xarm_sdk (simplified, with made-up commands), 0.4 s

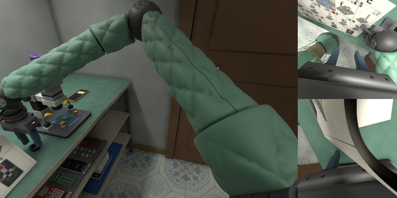R 711 103 858, 0 -1 -100, 70 72 0, 49. L 571 146 1133, 0 0 -100, 81 -58 0, 46. Base. Camera 136 -48 1291, 70 -49 -52, -57 -82 1
right.set_servo_cartesian([711.3, 102.6, 857.6, -180.0, 0.4, 135.8])
right.set_gripper_position(375)
left.set_servo_cartesian([571.4, 145.5, 1133.0, -179.9, 0.1, 54.6])
left.set_gripper_position(359)
base.move(0.0, 0.0, 0.0)

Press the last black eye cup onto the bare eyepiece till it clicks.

right.set_servo_cartesian([711.7, 101.9, 835.2, -180.0, 0.4, 135.8])
left.set_servo_cartesian([571.7, 145.3, 1132.9, -179.9, 0.1, 54.6])
base.move(-0.1, 0.0, 0.0)
